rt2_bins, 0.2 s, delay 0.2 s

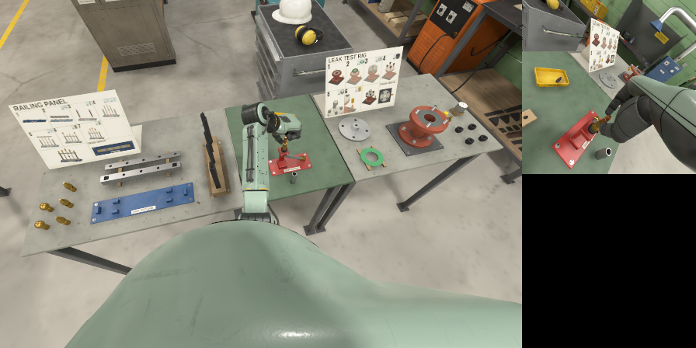R 660 -261 1067, 3 -10 -99, 29 -95 10, 9, tips 19 37 148, 21 76 150, 8 52 88, -14 48 79. Base. Camera 96 -17 1791, 50 -13 -86, -24 -97 0

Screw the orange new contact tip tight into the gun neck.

0 128 128 127 128 131 179 236 128 128 128 128 128 128 128 128 128 128 128 128 128 128 128
